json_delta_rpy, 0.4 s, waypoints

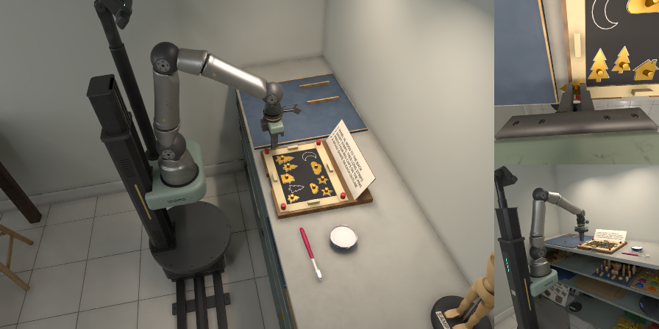R 432 -99 70, 0 0 -100, 3 -100 0, 11. Base. Camera 232 -1123 1010, 6 70 -71, 98 -16 -8

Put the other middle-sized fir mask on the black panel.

{"arm": {"position": {"x": 7.9, "y": -57.4, "z": -0.4}, "rotation": {"roll": 0.0, "pitch": 0.1, "yaw": -24.8}, "grip": 0.00}, "base": {"forward": 0.0, "left": -0.1, "turn_left": 0.0}}
